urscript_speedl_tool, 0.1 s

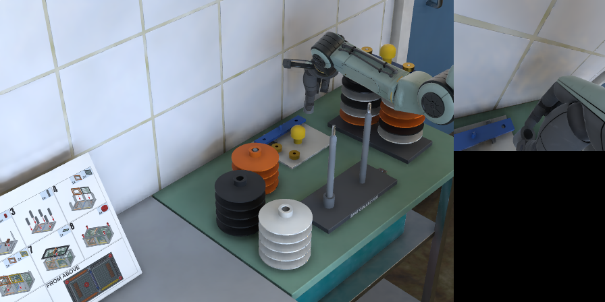R 193 1100 1733, -10 99 2, 11 0 99, 8, tips 19 38 148, 20 78 150, 8 52 84, -14 49 75. Base. Camera 1213, -2 59 81, 100 3 0

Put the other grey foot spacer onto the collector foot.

speedl(in_tool([-0.006, -0.109, -0.146, 0.06, -0.02, -0.42]), a=5)
rq_move(255)
set_thumb([0.000, 0.000, 0.000])
set_index([0.000, 0.000, 0.000])
set_middle([0.000, 0.002, -0.012])
set_ring([0.000, 0.005, -0.010])
set_base([0.000, 0.000, 0.00])
